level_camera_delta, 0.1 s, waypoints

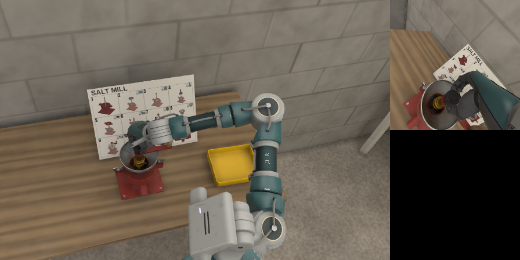R -83 1146 769, 0 100 0, -61 0 79, 31, tips 17 23 124, 24 69 125, 6 69 125, -10 41 57, -21 40 52. Base. Camera 2153, 8 80 60, 100 -10 0

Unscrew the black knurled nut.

R500500501500454501485t499521494i498488497m500489496r500500500l500500500 B500500500
